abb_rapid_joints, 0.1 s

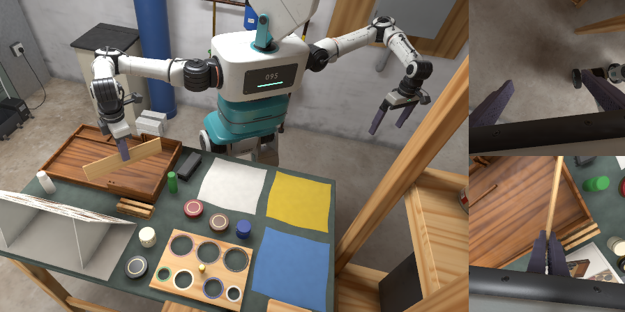R joints 89 122 -72 121 -80 105 -104, 189 -533 160, 0 0 -100, 97 23 0, 5. L joints 11 106 -7 113 106 -88 21, 341 452 152, 0 0 -100, 0 -100 0, 128. Torso joints 346. Base. Camera 930 -493 898, -62 30 -73, 37 93 7
T_ROB_R: MoveAbsJ [89.3,122.3,-71.8,120.9,-80.4,104.9,-103.6], vmax, fine, tool0;
T_ROB_R: g_MoveTo 4.8;
T_ROB_L: MoveAbsJ [11.5,105.7,-7.0,113.5,106.0,-88.3,20.8], vmax, fine, tool0;
T_ROB_L: g_MoveTo 128.0;
Set_torso [345.7];
Set_base [0.0,0.0,0.0];

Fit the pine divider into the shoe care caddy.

T_ROB_R: MoveAbsJ [84.9,127.0,-68.9,122.5,-78.0,102.6,-114.7], vmax, fine, tool0;
T_ROB_R: g_MoveTo 0.0;
T_ROB_L: MoveAbsJ [11.6,105.8,-6.8,113.3,106.2,-88.5,20.7], vmax, fine, tool0;
Set_torso [343.3];
Set_base [-0.3,0.0,0.0];
